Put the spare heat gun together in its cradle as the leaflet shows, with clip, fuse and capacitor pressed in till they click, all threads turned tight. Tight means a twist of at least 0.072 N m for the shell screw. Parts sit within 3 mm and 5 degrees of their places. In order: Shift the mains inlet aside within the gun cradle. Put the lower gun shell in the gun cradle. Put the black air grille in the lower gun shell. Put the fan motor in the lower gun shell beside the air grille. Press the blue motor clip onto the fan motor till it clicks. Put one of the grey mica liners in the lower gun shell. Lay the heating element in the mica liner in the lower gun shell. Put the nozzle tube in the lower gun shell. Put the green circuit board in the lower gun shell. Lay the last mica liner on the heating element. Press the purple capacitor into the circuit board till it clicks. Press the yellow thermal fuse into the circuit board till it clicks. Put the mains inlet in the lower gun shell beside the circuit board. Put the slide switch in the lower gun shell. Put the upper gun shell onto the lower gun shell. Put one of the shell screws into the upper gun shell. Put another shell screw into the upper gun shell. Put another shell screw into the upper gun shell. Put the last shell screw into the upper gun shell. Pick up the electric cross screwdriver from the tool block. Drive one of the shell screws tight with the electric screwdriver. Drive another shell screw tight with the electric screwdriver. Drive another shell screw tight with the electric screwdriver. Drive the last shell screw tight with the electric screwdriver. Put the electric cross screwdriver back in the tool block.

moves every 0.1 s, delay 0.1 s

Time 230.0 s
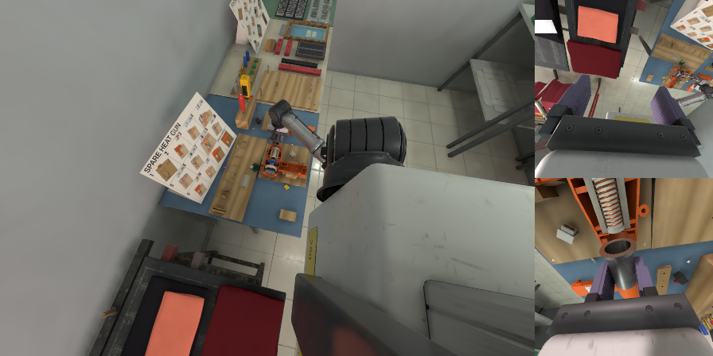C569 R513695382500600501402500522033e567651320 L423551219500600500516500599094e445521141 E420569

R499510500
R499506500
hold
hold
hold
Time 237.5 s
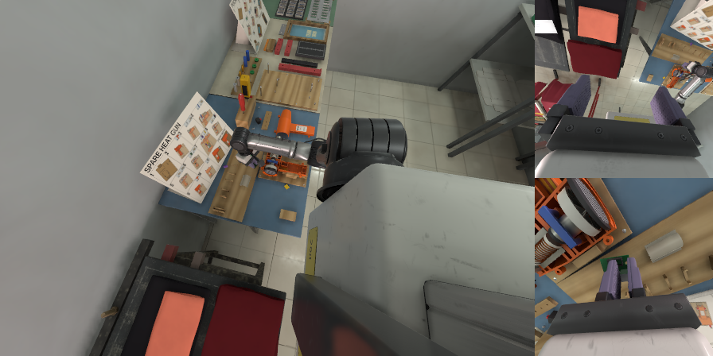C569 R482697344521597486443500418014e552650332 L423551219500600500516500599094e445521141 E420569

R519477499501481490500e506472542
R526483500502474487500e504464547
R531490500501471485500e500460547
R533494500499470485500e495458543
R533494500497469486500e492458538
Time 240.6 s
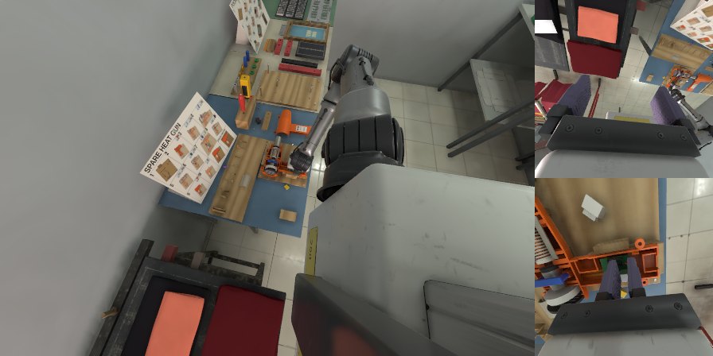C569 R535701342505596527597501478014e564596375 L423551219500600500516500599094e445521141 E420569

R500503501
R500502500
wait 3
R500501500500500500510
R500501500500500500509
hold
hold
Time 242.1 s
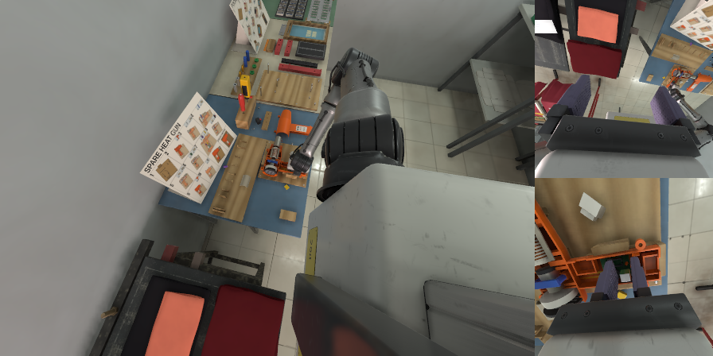C569 R536702342505596528597502478023e564597374 L423551219500600500516500599094e445521141 E420569

R488470499499500500500
R475470495497500500500
R460478491495501501500
R450488490493501501500
R446496488493501501500
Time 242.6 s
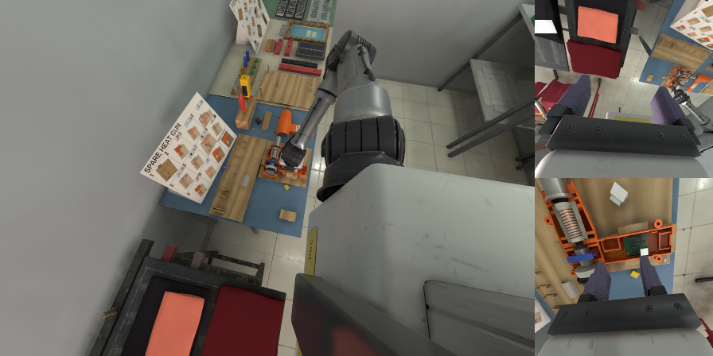C569 R523688339504597522597501477052e559589378 L423551219500600500516500599094e445521141 E420569

R445499488493501502500
R445504488493500502500
R446509489493500502500
R447515489494501502500
R449518490494501501500
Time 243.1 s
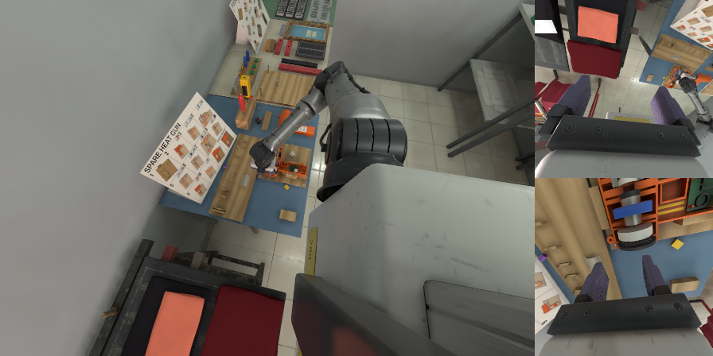C569 R493691333502600509597500476054e553607372 L423551219500600500516500599094e445521141 E420569

R453518490494500501500
R459517492495500502500
R473517494
R486516497499501501500
R495512499
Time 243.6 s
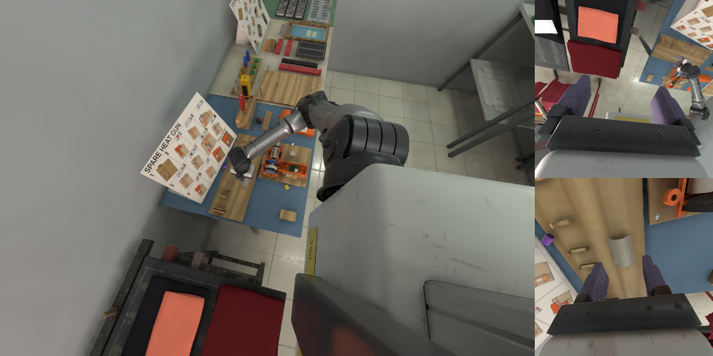C569 R472700328501600501597500475054e541625363 L423551219500600500516500599094e445521141 E420569

R499507500
R501503501500500500500
hold
hold
hold
R500508500500499500486
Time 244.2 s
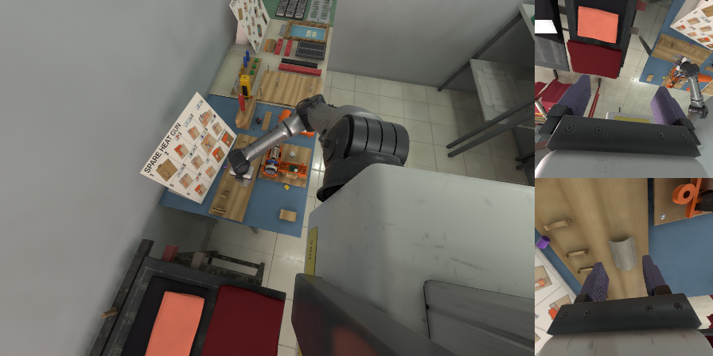C569 R472703328500600500597500475054e540627361 L423551219500600500516500599094e445521141 E420569

R500516500
R500516499
R500513499
R500511500
R500510500
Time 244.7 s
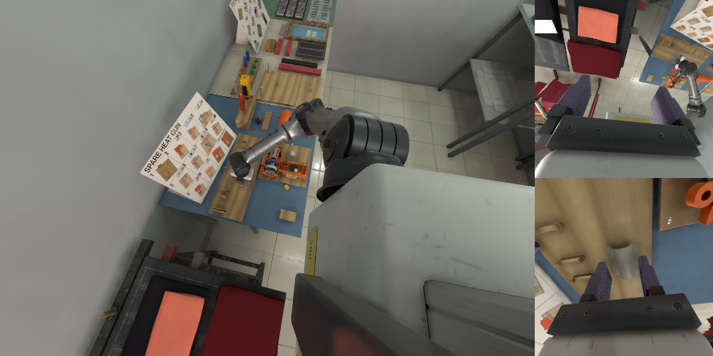C569 R472709328500600500597500475040e540630358 L423551219500600500516500599094e445521141 E420569

R500507500
R500504500
R500502500
R500501500
hold
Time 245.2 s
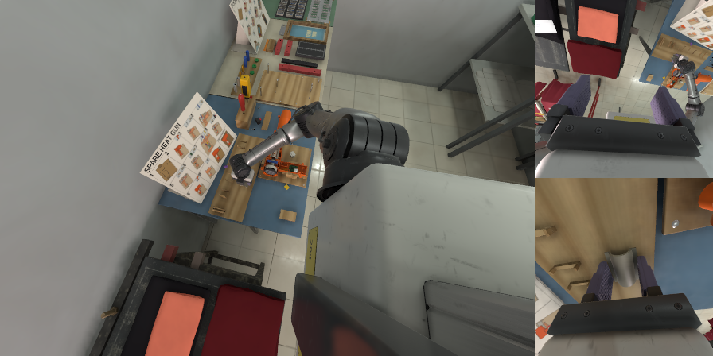C569 R472713328500600500597500475040e539631357 L423551219500600500516500599094e445521141 E420569

R500500500500500500487
hold
hold
hold
hold
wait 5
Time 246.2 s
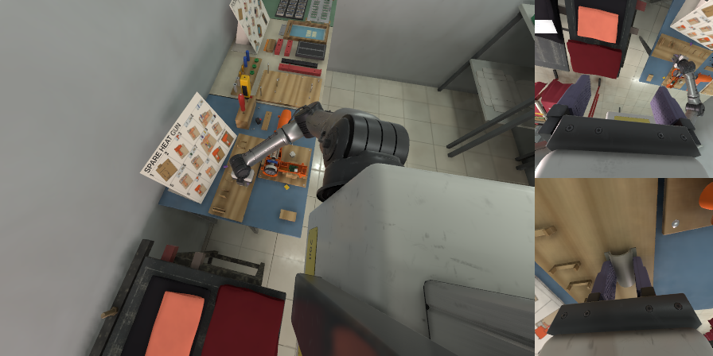C569 R472713328500600500597500475029e539631357 L423551219500600500516500599094e445521141 E420569

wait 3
R500488500
R502476502
R511470512
R522469520
R530472528500499500500
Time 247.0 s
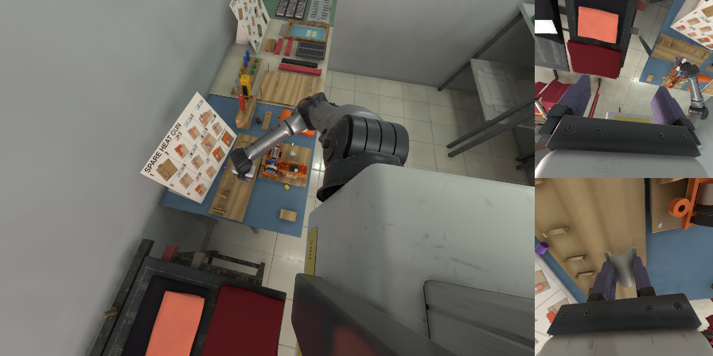C569 R475703331500600501597500475029e542626362 L423551219500600500516500599094e445521141 E420569

R534477531
R536482533499499500500
R537485534
R537489535500499500500
R537493535
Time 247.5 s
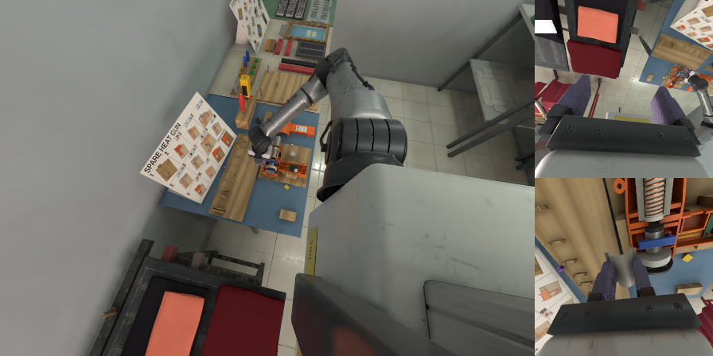C569 R494692349500600500597500477029e552599376 L423551219500600500516500599094e445521141 E420569

R535496532500499500500
R532499529
R520509518
R508517507500500499500
R502519500
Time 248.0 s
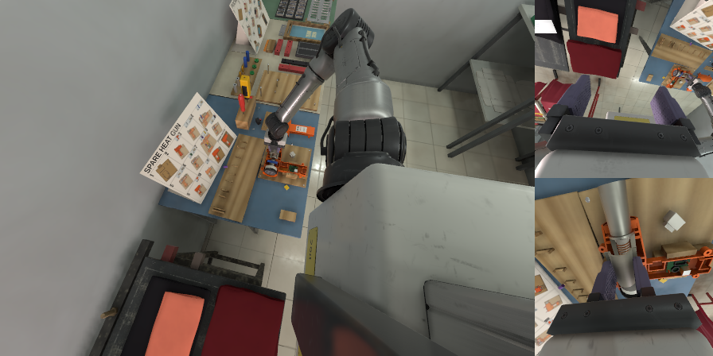C569 R509693363500600500598500478029e553579381 L423551219500600500516500599094e445521141 E420569

R500516500
R500510501
R500506500
hold
R500501500
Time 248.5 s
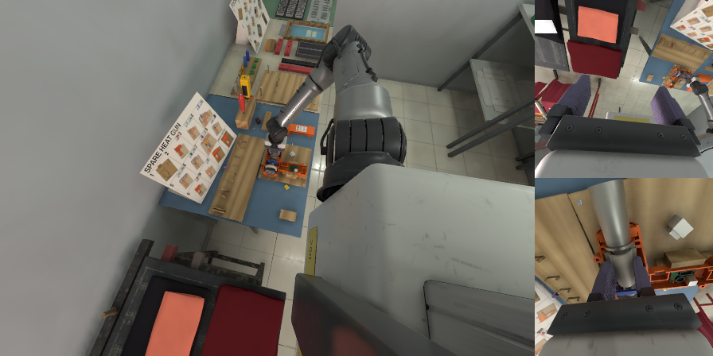C569 R509699363500600500598500478029e555587379 L423551219500600500516500599094e445521141 E420569

hold
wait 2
R500502500
R500504500
R500505500500499499500
R500504500
